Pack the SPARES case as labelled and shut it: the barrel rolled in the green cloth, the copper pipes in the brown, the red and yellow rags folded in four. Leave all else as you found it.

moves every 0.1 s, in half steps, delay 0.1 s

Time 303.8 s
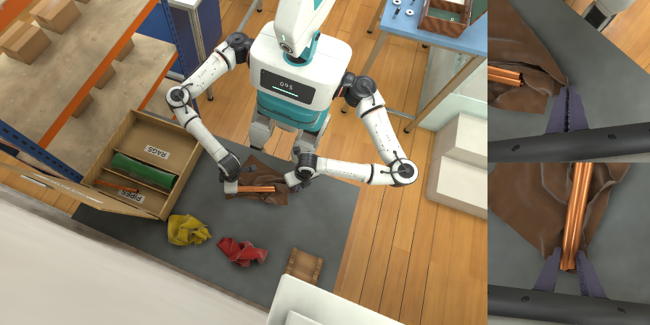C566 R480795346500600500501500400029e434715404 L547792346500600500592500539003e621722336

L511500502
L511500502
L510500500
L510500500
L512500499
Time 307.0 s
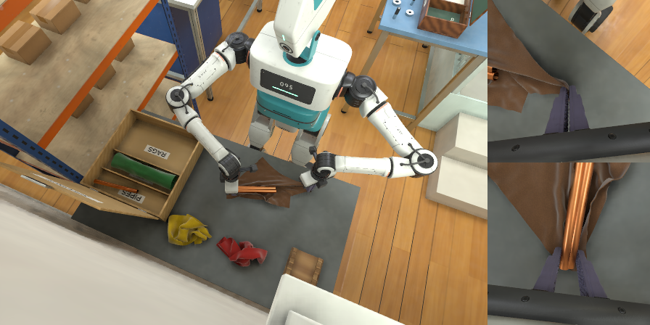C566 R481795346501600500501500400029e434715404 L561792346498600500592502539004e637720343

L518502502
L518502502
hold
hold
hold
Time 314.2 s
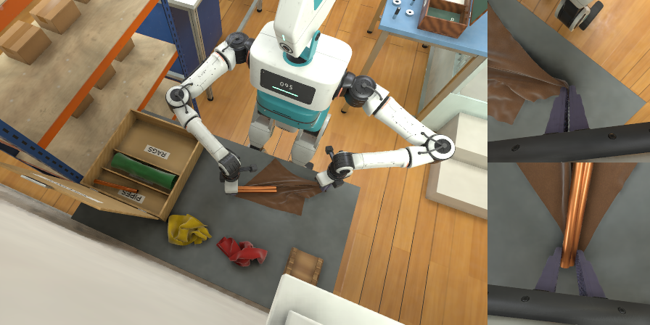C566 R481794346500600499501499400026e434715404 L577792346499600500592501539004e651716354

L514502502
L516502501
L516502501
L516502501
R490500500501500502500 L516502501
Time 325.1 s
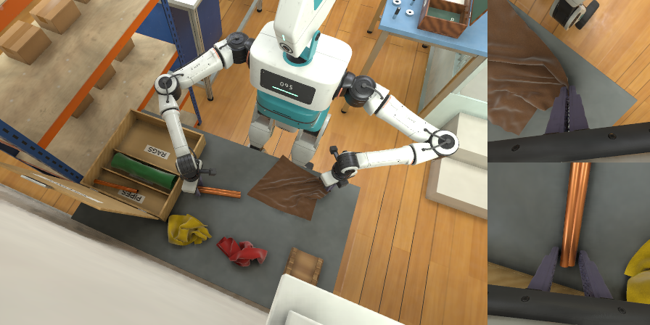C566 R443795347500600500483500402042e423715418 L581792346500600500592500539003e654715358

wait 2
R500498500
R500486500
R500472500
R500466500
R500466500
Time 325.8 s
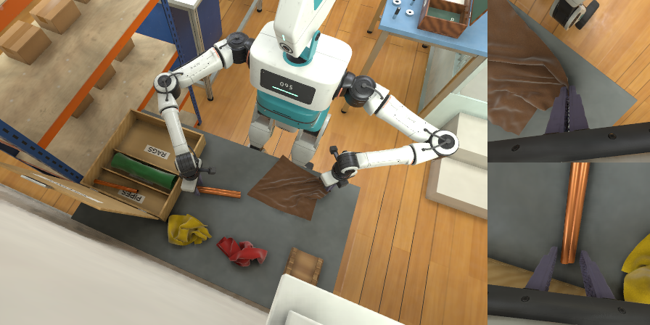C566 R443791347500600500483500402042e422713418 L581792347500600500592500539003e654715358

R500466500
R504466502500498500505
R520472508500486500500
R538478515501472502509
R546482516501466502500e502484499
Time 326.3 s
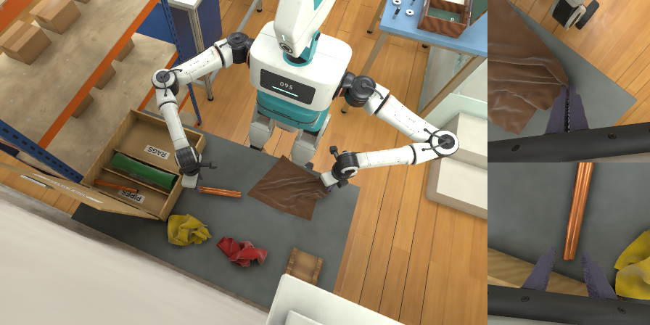C566 R446782348500600500490500401051e422709419 L581792347500600500592500539003e654715358

R547482518500464500505e500486500
R547482518502464499500e502490499
R547482518502464499505e504492495
R546482516502464499500e505488494
R546480516500464500505e505486494
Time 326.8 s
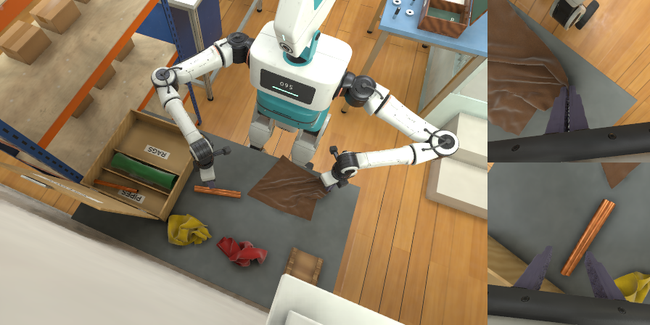C566 R459777353499600500524500403061e422706418 L581792346500600500592500539003e654715358

R547482518500466500500e507494490
R547480518502466499505e507492490
R547482518502464499500
R546482516500464500504
R546482516500466500500
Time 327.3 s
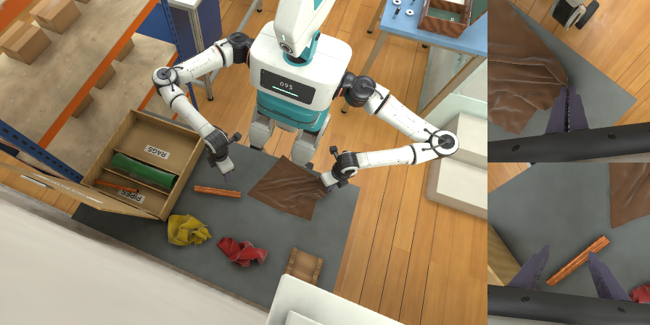C566 R472772357499600500555500417075e424703416 L581792346500600500592500539003e654715358

R547482518502466499505
R547482518502464499500
R544480518500464500505
R547480518500464500500
R547480518502466499505
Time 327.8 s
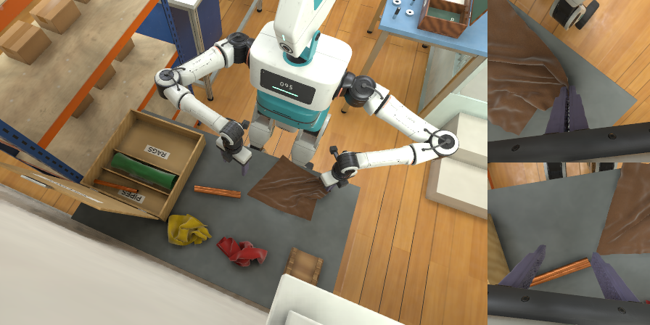C566 R485767362499600500580500440085e428701412 L581792347500600500592500539003e654715358

R546482516502466499500
R543484516500468500500
R527490510500480500500
hold
R500500500
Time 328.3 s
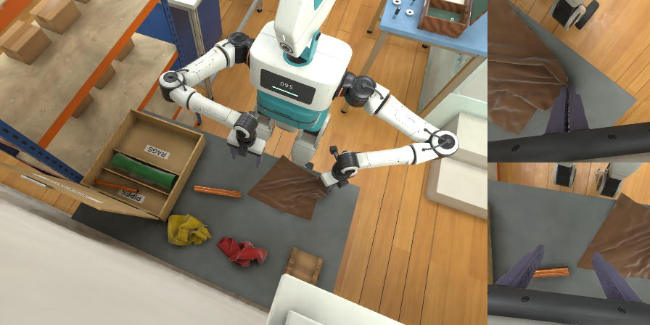C566 R495763366499600500593500462090e432699407 L581792347500600500592500539003e654715358

R500500500500500500500
R504502502500500500493
R526516509500508500500
R552532517500516500500
R562538522500518500500
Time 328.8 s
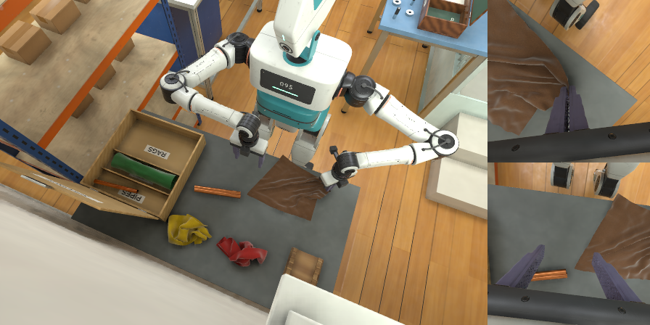C566 R499765367499600500591500458083e433699406 L581792347500600500592500539003e654715358

R562536522500518500493
R562536522500518500500
R563538524500518497493e542508470
R562538522500518497500e544510472
R561536520499518498493e548518471
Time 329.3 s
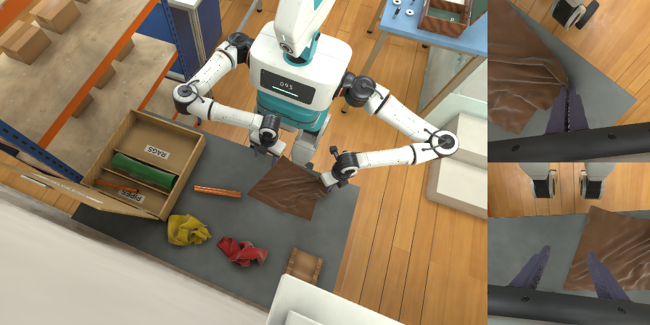C566 R516776373500600500582501443069e444702397 L581792346500600500592500539003e654715358

R562536522500518500500
R559536522500516500493
R538536512499510498500
R516536506500504497493
R504536502
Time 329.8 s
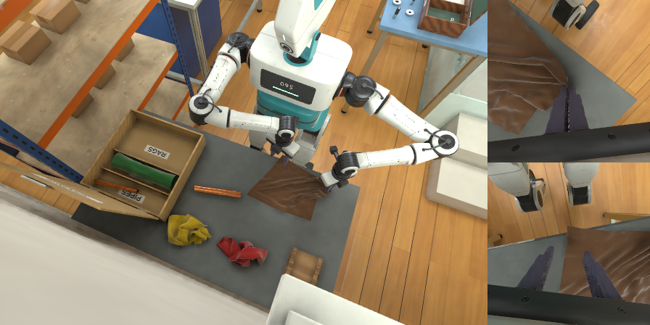C566 R530786377500600500574500433048e456708390 L581792346500600500592500539003e654715358

R504536502500500500496
R506534501
R504532502
R502520503
hold
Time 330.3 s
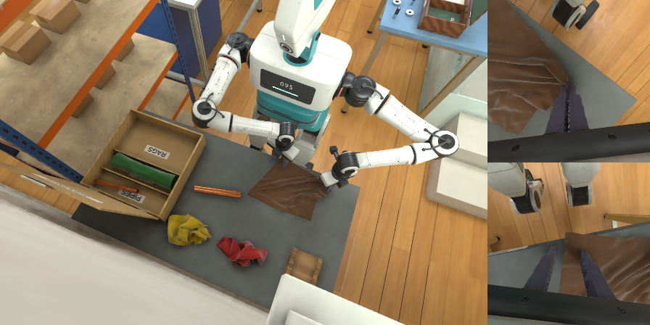C566 R531795378500600501574501433044e458713389 L581792347500600500592500539003e654715358

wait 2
R499500498
R499502498
R500506500
hold
R502504499500500500494
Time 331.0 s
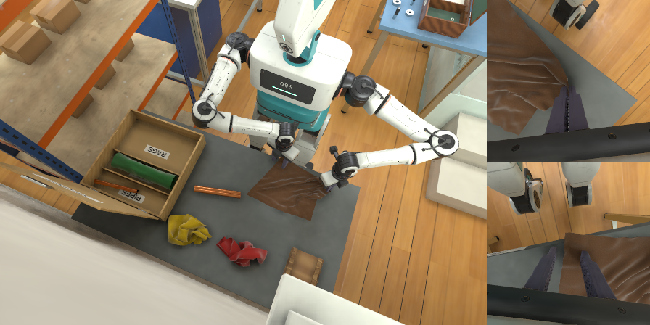C566 R531796378500600500574500433044e458714389 L581792347500600500592500539003e654715358

R502506499
R503506498500500500489
R502504499
R502504499500500500494
R503504498
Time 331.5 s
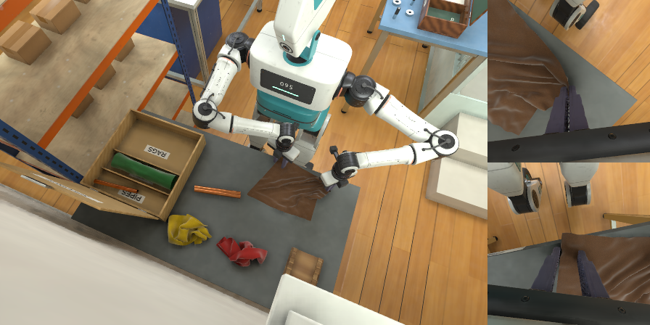C566 R532796378500600500574500433033e459714389 L581792347500600500592500539003e654715358

R503506498501500502495
R503506498
R503504498502500499494
R503504498
R503506498501500502492
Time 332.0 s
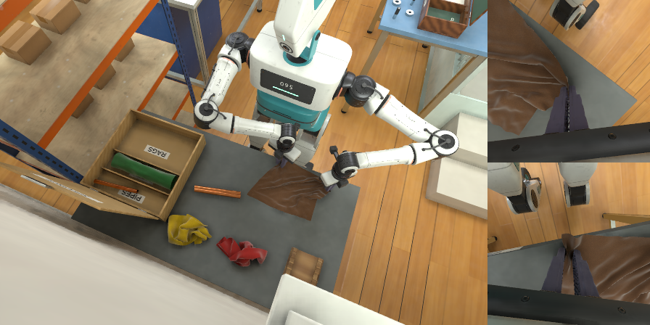C566 R533796377500600500574500433015e459714389 L581792347500600500592500539003e654715358

R503506498501500502492
R502504499500500500495
R503504498500500500500
R503504498
hold
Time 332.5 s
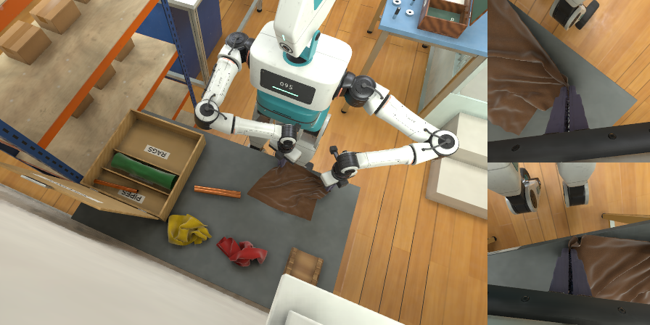C566 R533796376500600500574500433003e460714388 L581792347500600500592500539003e654715358

hold
R500506500
hold
R500504500
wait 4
R487480492500492500500 L492484496500496500500
R475458486500484500500 L484470494500490500500
R471446484500482500500 L481462494500488500500
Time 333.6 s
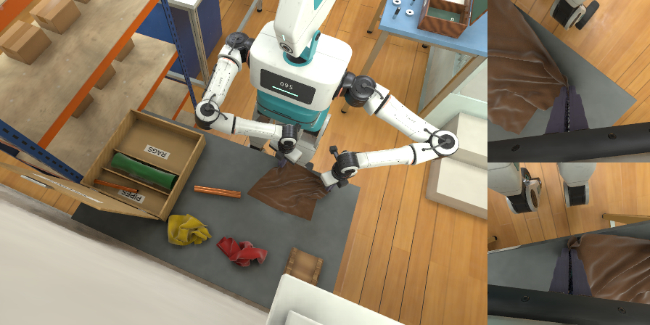C566 R533794375500600500575500434003e460713388 L580791346500600500592500540003e654715357

R471446484500482500500 L483462493498490501500
R473446475498484501500 L482458486498492501500
R472450468497488502500 L481454477498492501500
R473452465497492502500 L479452471497492502500
R473452462497492502500 L481452469497492502500e486484483
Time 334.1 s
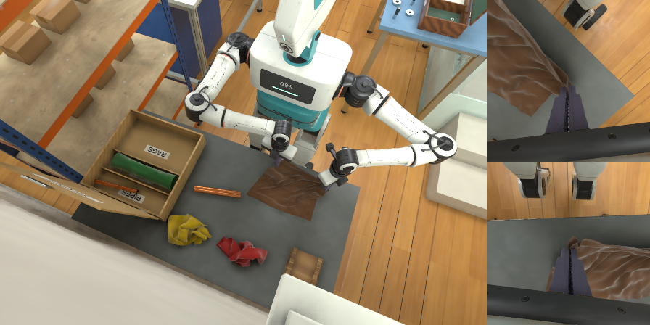C566 R525780369500600499585499447003e453705391 L575779343499600499587501548003e650713353

R473450462497490502500 L482452471496492501500
R473452462497490502500 L480452472496492501500
R475452464497492502500 L480452472497492502500
R475452464497492502500 L481452469497492502500
R473452465497490502500 L481452469497494502500
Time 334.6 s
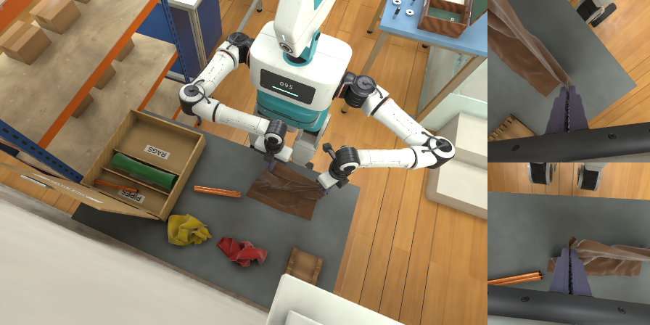C566 R517766359499600496589499454003e450698393 L570766335498600495583504555003e645710348

R472452464497490502500 L479450471496494501500
R473452462495492503500 L480450472496492501500
R475452464495492503500 L481452469497492502500
R476454463495494503500 L481456467495492503500
R477456460493498505500 L481458462492494503500
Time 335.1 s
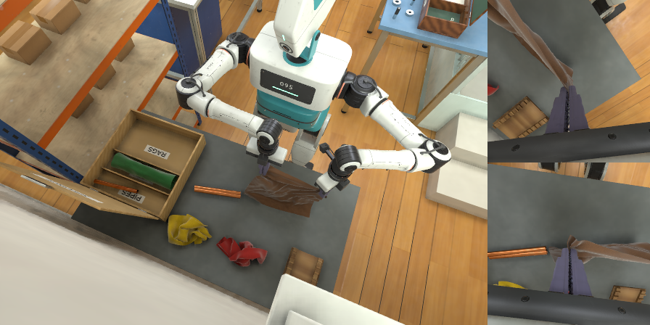C566 R510753349497600492592500461003e449692395 L564752327496600492579508560003e638706343

R478458459492500503500 L480458458492494503500
R478458459492500503500 L481458459492494503500e477478489
R479458461492500503500 L479458461492494503500
R479458461491500504500 L478458459491494504500
R478458459491500504500 L480458458491496504500e481472494
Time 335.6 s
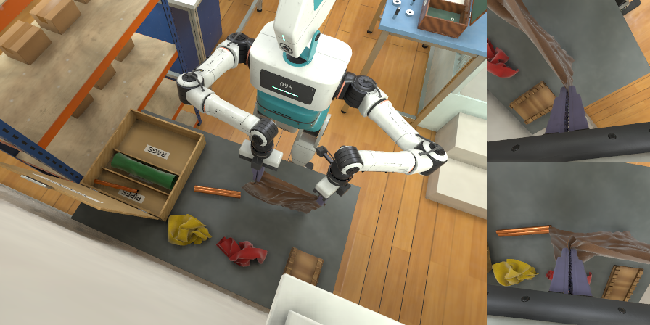C566 R504741338494599486593500462003e451687396 L559740316494599486575514564003e631701339

R480460458492500503500 L480460458491496504500e483466497
R479474453491500504500 L480474455491496504500
R479490449491500504500 L480490451491498504500
R479496446491500504500 L479496446491500504500
R479498446491500504500 L479496446491500504500
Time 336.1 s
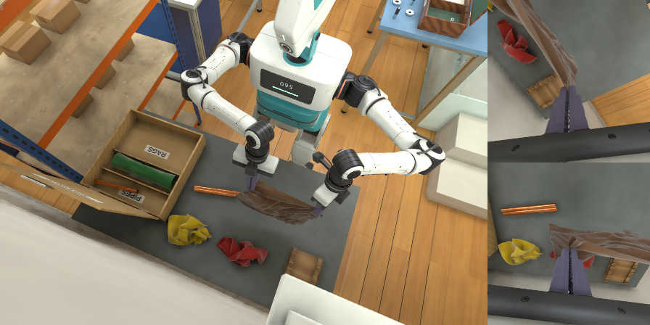C566 R498733326491597478592500462003e455683395 L553732304491597478572521566003e626695338

R479498449491500504500 L480496448491500504500
R481496452491498504500 L480496451491500504500
R488498469 L488498469494500502500
hold
hold
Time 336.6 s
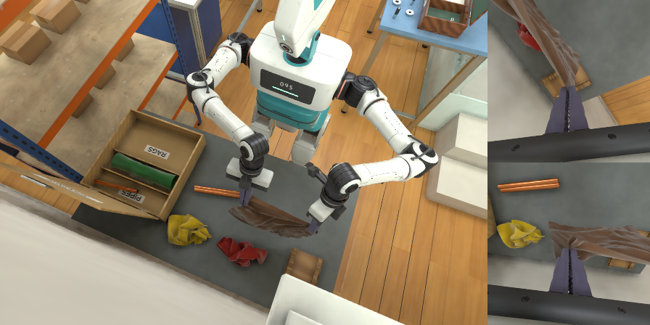C566 R493732313488595472593500463003e459684393 L548731291488595472572528564003e620695336

hold
hold
hold
hold
hold
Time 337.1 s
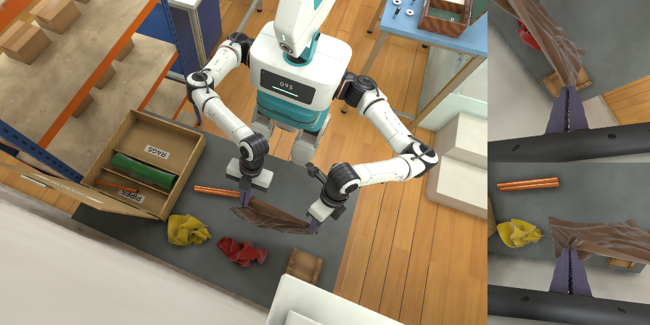C566 R493732313488595472593500463003e459684393 L548731291488595471572528564003e621696336

hold
hold
hold
hold
hold
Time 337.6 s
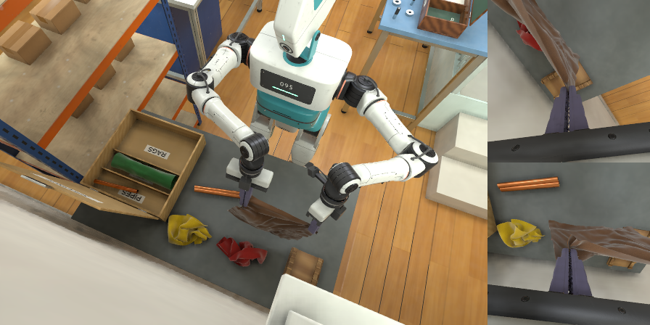C566 R493732313488595472593500463003e459684393 L548731291488595471572528564003e621696336

hold
hold
hold
hold
hold
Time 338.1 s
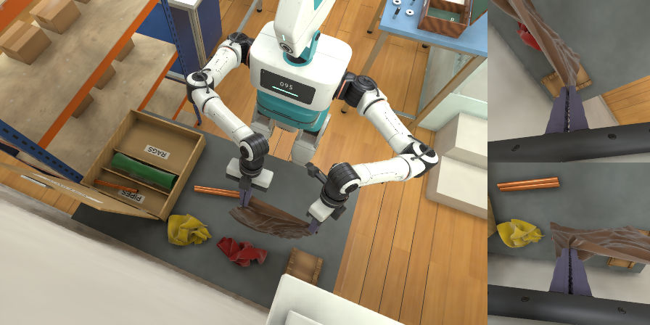C566 R493732314488595472593500463003e459684393 L548731291488595471572528564003e621695336

hold
hold
hold
hold
hold
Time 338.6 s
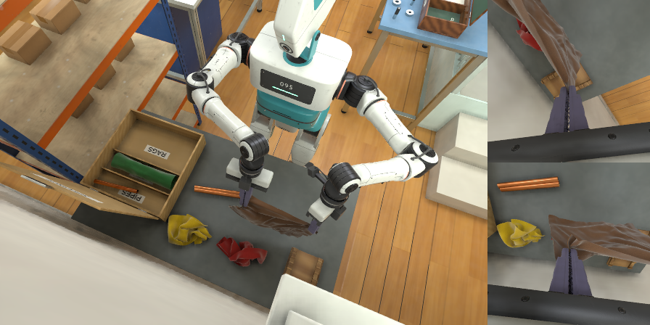C566 R493732314488595472593500463003e459684393 L548731291488595471572528564003e621695336

hold
hold
hold
hold
hold
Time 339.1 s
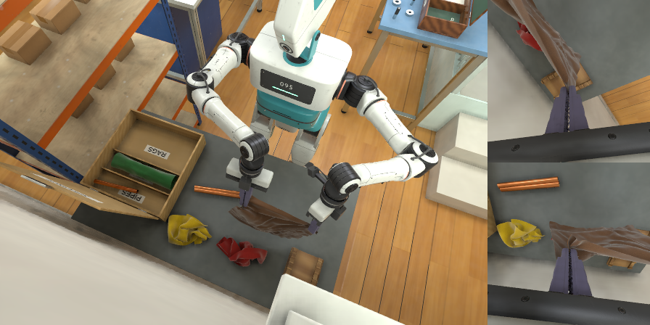C566 R493732314488595472593500463003e459684393 L548731291488595471572528564003e621695336

hold
hold
hold
hold
hold
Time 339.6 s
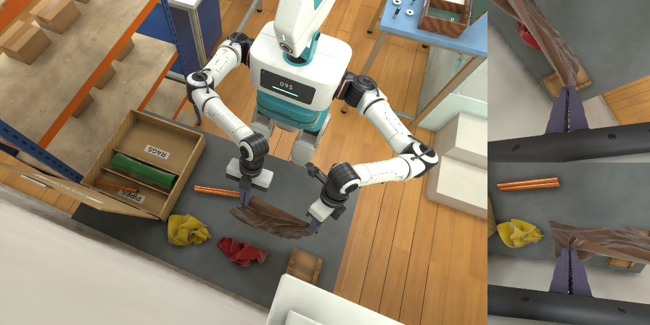C566 R493732314488595472593500463003e459684393 L548731291488595471572528564003e621695336

hold
hold
hold
R500510503502500499500 L503512500502500499500
R499520506503502498500 L504524502503500498500
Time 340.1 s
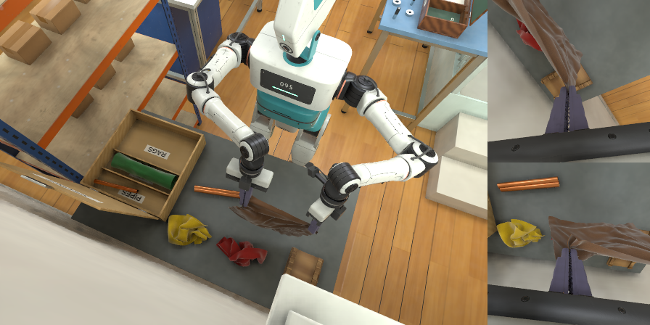C566 R493732314488595472593500463003e459684393 L548731291488595471572528564003e621695336

R497526507503502498500 L507530503503500498500
R499526508503500498500 L506530505504500499500
R503528518504500499500 L508530514506498498500
R509530526506500498500 L511530522506498498500
R510530527506500498500 L512530528505500497500
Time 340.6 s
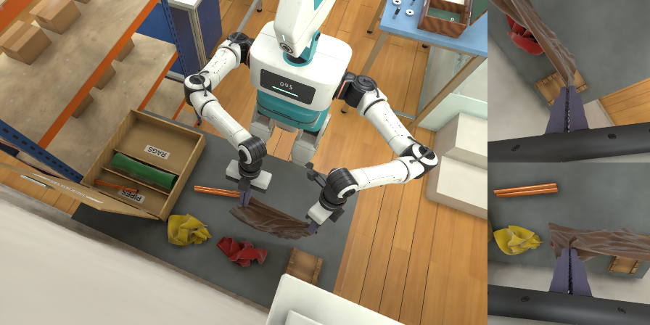C566 R493739316490596474592499462003e456687393 L549739293490596475572524565003e622699336

R510530527506500498500 L512530528506500498500
R511530529508500497500 L512530528506500498500
R511530529508500497500 L512530528506500498500
R511530529506498498500 L511530529507500495500
R511530529506500498500 L512528528505500497500
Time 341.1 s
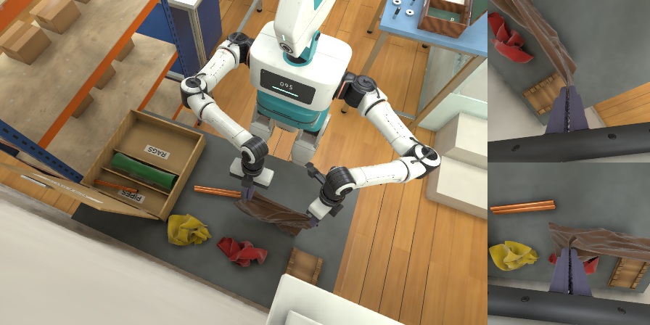C566 R497747324493598480592499461003e453691394 L552747301492598480572520566003e627702337

R511530529506500498500 L514528530506500498500
R512528531506500498500 L514530530506500498500
R512528531504500499500 L512530528506500498500
R511530529506500498500 L511530529506500498500
R511530529506498498500 L512528531506500498500e516502508
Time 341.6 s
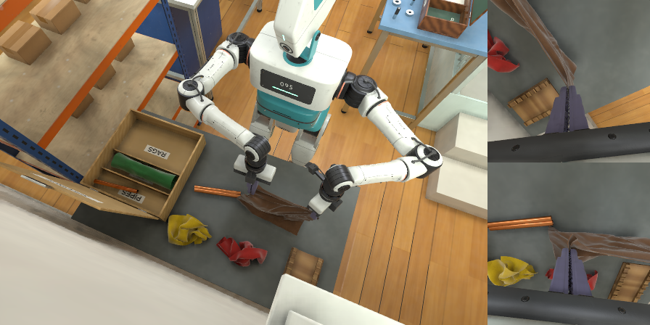C566 R500755332494599484592499461003e450694394 L556755309494599485573515567003e631705339

R511530529506498498500 L514528530505500497500
R512530531506500498500 L511528529505500497500
R512530531506500498500 L511530529506500498500
R512532531506500498500 L515532531506500498500
R513534532506500498500 L514534534508500497500
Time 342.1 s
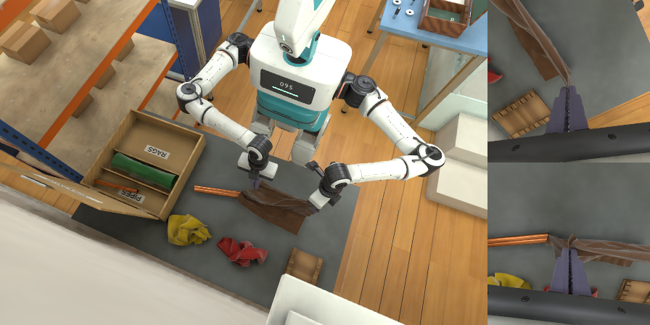C566 R503763340496599489592499462003e448699395 L559763317496599490573510568003e634707340

R513534535508500497500 L514534534508500497500
R513534535508500497500 L514536534508500497500
R514536534508498497500 L514534534506500498500
R514536534506500498500 L514534534506500498500
R513534535506500498500 L514534534506500498500
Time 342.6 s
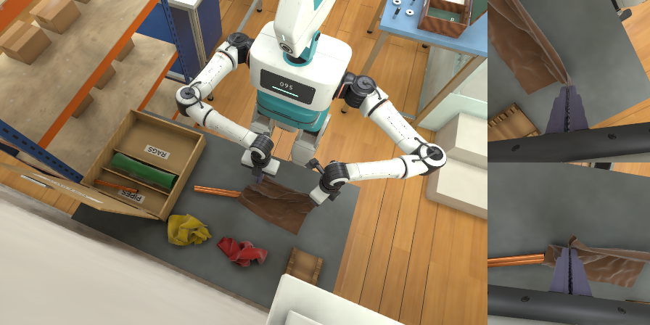C566 R507773349499600496592499462003e446704395 L563773326498600496573504568003e638710343

R512534534506500498500 L514534534507500495500
R511532529506500498500 L511532529507500495500
R511530526508500497500 L510530525506500498500
R510528525508498497500 L510528525506500498500
R510528525506498498500 L511528526506500498500
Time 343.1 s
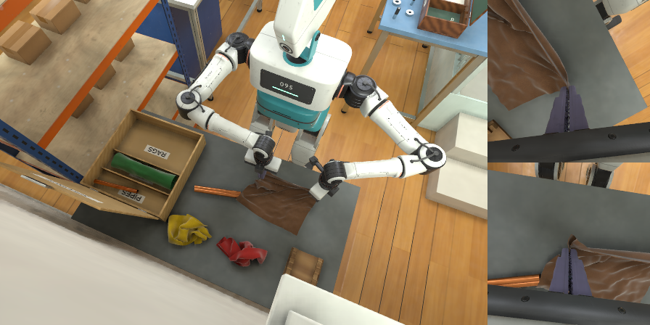C566 R511782357501600501592499461003e446709395 L566782335501600501573498568003e640713344

R509528523504500499500 L510528525506500498500
R510528525506500498500 L509528523506500498500
R509526523506500498500 L509526520505500497500
R507524520505500497500 L509524520505500497500
R507524520503500498500e497506502 L507522520504500499500
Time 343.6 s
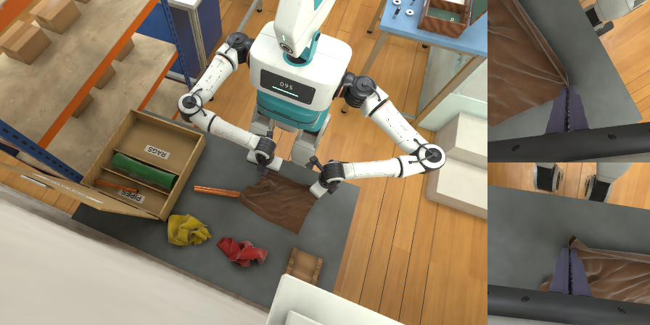C566 R513790364503600507592500462003e446714395 L569790341503600507573493568003e641716345

R506520518504500499500e500504500 L507520517504500499500
R505510511 L505512511
R502504503 L502504503
hold
hold
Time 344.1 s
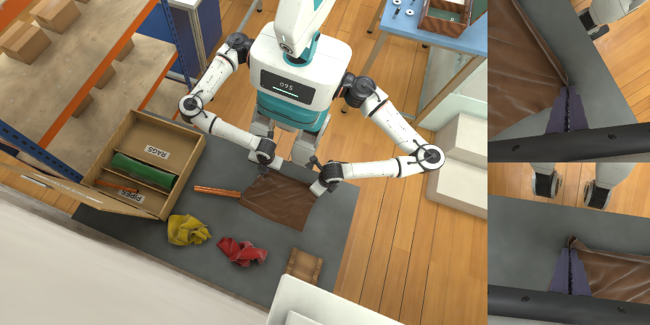C566 R515794368504599509592500461003e446716395 L570794345504599510573491568003e642717346

R500500500500500500522 L500500500500500500522
hold
hold
hold
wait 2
R500500500500500500520 L500500500500500500520
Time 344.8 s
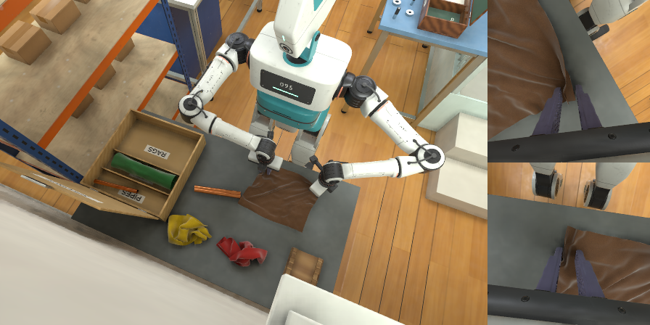C566 R515794368504599509592500461025e446716395 L570794345504599510573491568025e642717346

hold
hold
hold
hold
R500496500 L500496500
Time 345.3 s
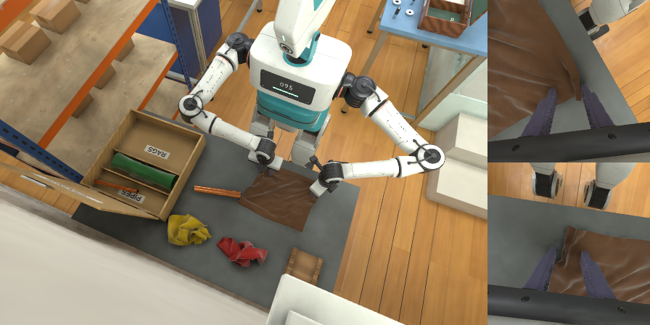C566 R515794368504599509592500461045e446716395 L570794345504599510573491568045e642717346

R499490498 L500490500e499488498
R497474500 L503474500
R494458502 L506460501
R495450503 L507450503
R493448500500502500500 L504446499500502500508
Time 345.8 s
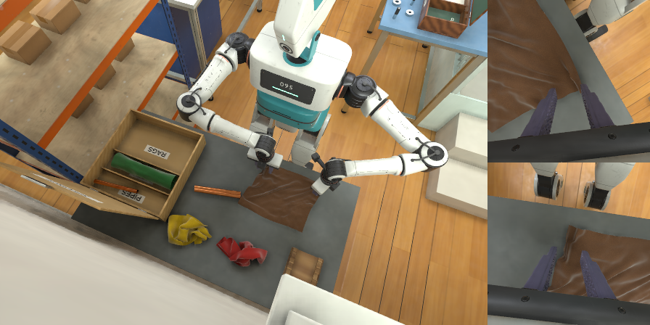C566 R514787368504599509592500461045e445713396 L571787345504599510573491568045e643715347

R477468492500514500500 L495458493500512500500
R462488481498528501500 L485474489500524503516
R454498476500534503500 L480480485498530504500
R454498476500536503500 L480480485498530504509
R455498478500536503500 L481480487498530504500
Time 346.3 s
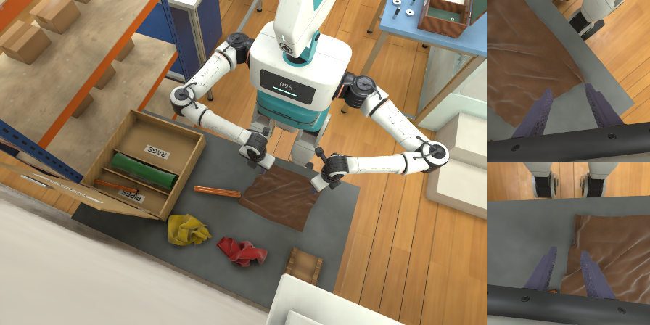C566 R506781364505600508582500443045e440709399 L568778342503600508584493553070e642712345

R454498476498536504500 L480480485498530504508
R454498476498536504500 L480480485499530506500
R455498475500534503500 L480480485499528506508
R455498475500534503500 L480480485496528505500
R454498476498536504500 L481480487496530505509
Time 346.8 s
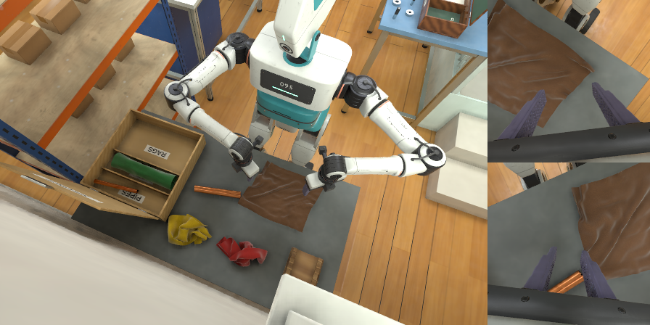C566 R493780358505600505558502419045e435708404 L563772339500600506596498528086e638711343

R454498476498536504500 L481480487498530504500
R455498478498534501500 L480480485498528504508
R454498476498534501500 L480480485498528504500
R455496475498536504500 L481480487499530506508e487490492
R455496475498536504500 L479480488499530506500e489486495
